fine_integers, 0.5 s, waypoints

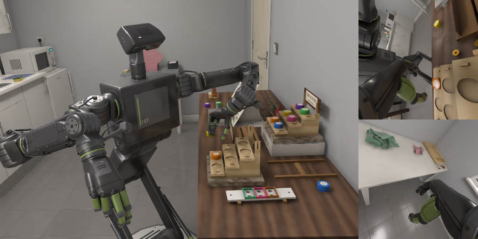R 487 -407 228, -1 0 -100, 99 -15 -1, 63, tips 15 8 124, 24 85 126, 6 86 126, -10 40 67, -21 40 59. L 262 199 156, -8 -36 -93, 98 -18 -1, 57, tips 15 -11 124, 24 -83 126, 6 -82 125, -10 -40 62, -22 -40 56. Base. Camera 1047 -660 671, -72 60 -35, 66 75 -7
48670,-40740,22755,-23719,-20494,23,6288,1499,788,12444,2377,8537,12572,623,8616,12551,-991,4007,6656,-2117,3952,5935,26210,19911,15592,22099,18375,-4321,5693,1464,-1071,12432,2423,-8282,12563,642,-8245,12526,-983,-4046,6211,-2211,-4003,5640,0,0,0

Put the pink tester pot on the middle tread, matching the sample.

48621,-40664,22428,-23749,-20454,7,6306,1513,761,12443,2380,8549,12573,622,8595,12572,-999,3944,6601,-2162,3951,5861,26966,21087,20605,15520,23199,-3985,5570,1469,-1170,12436,2323,-8183,12563,651,-8263,12528,-981,-4044,6596,-2135,-3886,5960,-1,7,2
